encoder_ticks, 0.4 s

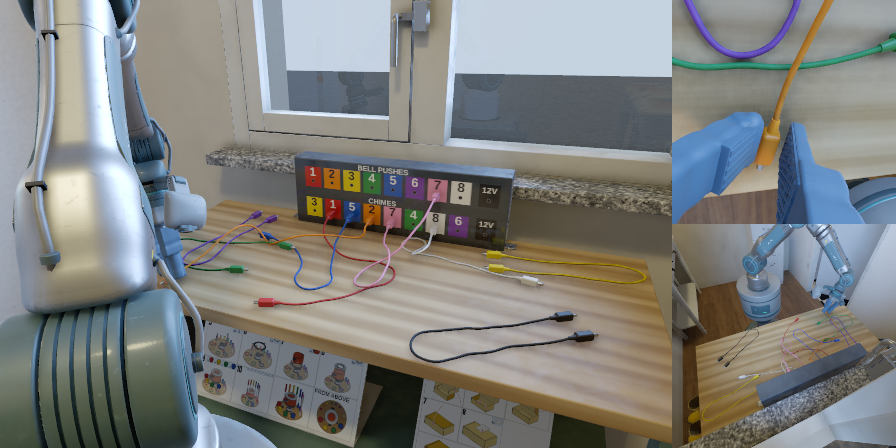R joints -59 40 95 -6 57 -119, 328 443 19, -3 -22 -97, 4 -97 22, 17. Torso joints 67. Base. Camera -60 -317 460, 68 61 -40, 66 -75 -3
1382,2499,3134,1976,2693,690,17,67,0,0,2048

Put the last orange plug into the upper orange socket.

1382,2512,3133,1972,2684,695,17,67,0,0,2048
